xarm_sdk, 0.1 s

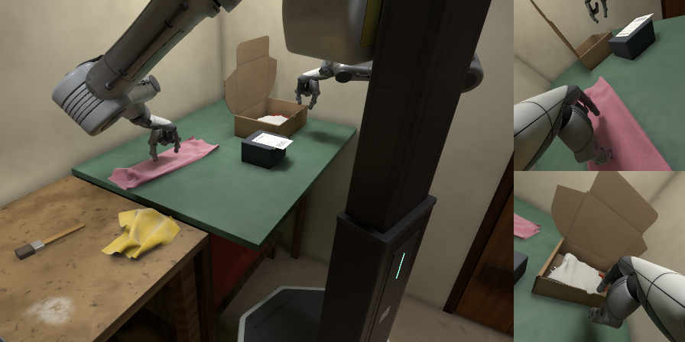R 395 -310 942, 9 0 -100, 100 -2 9, 19, tips 14 26 134, 16 76 135, 7 47 80, -11 43 72. L 554 178 835, 0 -1 -100, -17 99 -1, 42, tips 12 -11 134, 16 -91 135, 7 -47 80, -11 -43 71. Base. Camera -368 649 1350, 63 -60 -50, -68 -73 3
right.set_servo_cartesian([394.9, -310.5, 942.3, 175.0, -0.1, 88.6])
right.set_gripper_position(156)
right.move_thumb(14.5, 25.8, 134.1)
right.move_index(16.5, 75.5, 135.5)
right.move_middle(6.6, 46.6, 79.7)
right.move_ring(-10.8, 43.4, 71.6)
left.set_servo_cartesian([553.6, 178.4, 835.2, -179.7, 0.0, -170.3])
left.set_gripper_position(345)
left.move_thumb(12.0, -10.6, 133.9)
left.move_index(16.3, -91.0, 135.4)
left.move_middle(7.0, -46.7, 80.0)
left.move_ring(-10.6, -43.0, 71.5)
base.move(0.0, 0.0, 0.0)

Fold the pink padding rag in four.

right.set_servo_cartesian([394.7, -310.3, 942.4, 175.0, -0.2, 88.6])
right.set_gripper_position(159)
right.move_thumb(14.6, 25.4, 133.9)
right.move_index(16.3, 75.8, 135.1)
right.move_middle(6.5, 46.8, 80.0)
right.move_ring(-10.9, 43.4, 71.7)
left.set_servo_cartesian([553.5, 178.4, 829.3, -180.2, 0.0, -170.3])
left.set_gripper_position(341)
left.move_thumb(12.0, -11.0, 133.8)
left.move_index(15.9, -90.8, 135.6)
left.move_middle(7.0, -46.6, 80.0)
left.move_ring(-10.7, -43.0, 71.6)
